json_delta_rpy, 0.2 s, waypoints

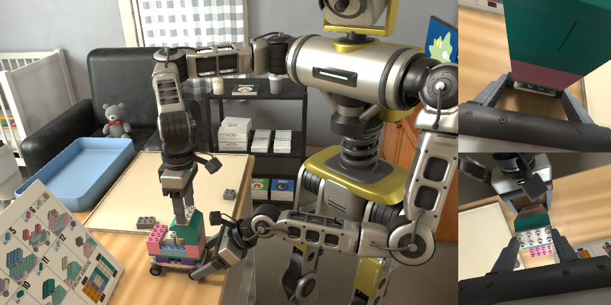R 454 -126 172, 1 0 -100, 76 65 1, 56. L 437 -107 22, 51 -57 -64, -75 -66 0, 89. Base. Camera 787 502 686, -53 -71 -47, -78 62 -6

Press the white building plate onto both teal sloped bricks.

{"right": {"position": {"x": 0.0, "y": 0.2, "z": 0.0}, "rotation": {"roll": 0.2, "pitch": 0.7, "yaw": 0.0}, "grip": 0.63}, "left": {"position": {"x": 0.8, "y": 0.1, "z": -1.9}, "rotation": {"roll": 0.1, "pitch": 0.2, "yaw": 0.0}, "grip": 0.64}, "base": {"forward": 0.0, "left": -0.1, "turn_left": 0.0}}
